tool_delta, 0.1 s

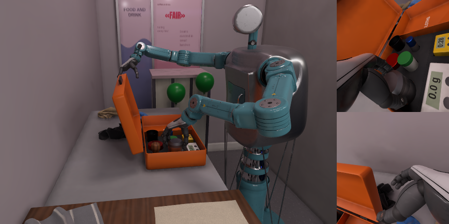R -219 261 1396, 27 68 -68, -96 25 -14, 71, tips 15 4 124, 21 90 125, 4 90 125. L 33 457 947, 0 100 1, 87 1 -50, 56, tips 15 -12 124, 21 -83 125, 4 -84 125. Base. Camera 1340, 0 31 95, 100 0 0

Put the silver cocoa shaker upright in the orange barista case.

R500500500500500500499t500501500i500500500m500501500 L500500505500500500485t501484498i499512499m500505499 B500500500
